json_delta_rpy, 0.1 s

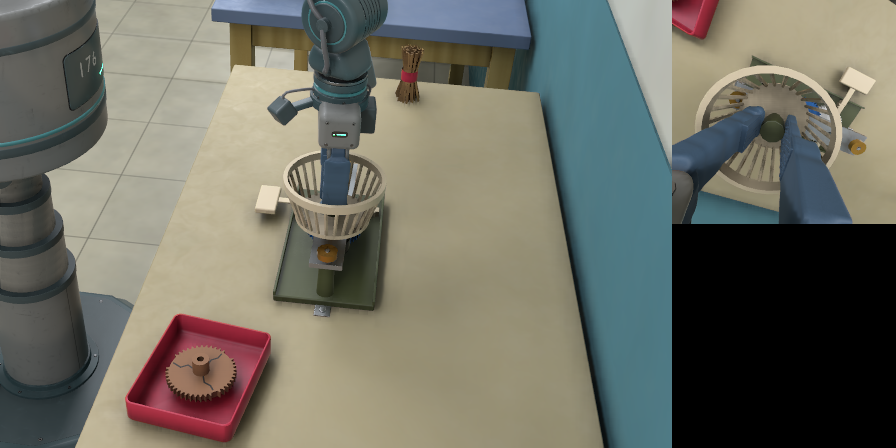R 572 -244 118, -1 1 -100, -14 99 1, 25. Camera 656 -1173 771, -7 80 -60, 99 12 5

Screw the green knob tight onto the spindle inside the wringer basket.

{"arm": {"position": {"x": 2.9, "y": -0.6, "z": -0.1}, "rotation": {"roll": -0.2, "pitch": 0.1, "yaw": -12.9}, "grip": 0.00}}
